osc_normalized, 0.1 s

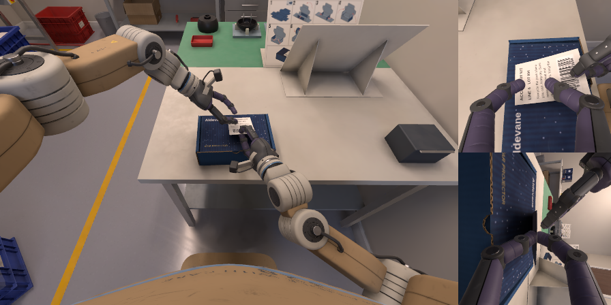R 465 -37 914, 89 35 -29, 30 1 95, 0, tips 0 -4 145, 0 7 146. L 532 -12 923, 1 -73 -68, -100 -3 1, 25, tips 0 22 146, 0 -20 146. Base. Head 0 54. Camera 96 0 1341, 58 0 -82, 0 -100 0

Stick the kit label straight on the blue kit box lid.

[-0.007, -0.002, -0.025, -0.005, 0.131, 0.001, 1.00, 0.000, 0.000, 0.000, 0.000, 0.000, 0.000, 0.000, -0.005, -0.056, 0.000, 0.000, 0.000, 0.59, 0.000, 0.000, 0.000, 0.000, 0.000, 0.000, 0.000, 0.000, 0.000, 0.000, 0.000]
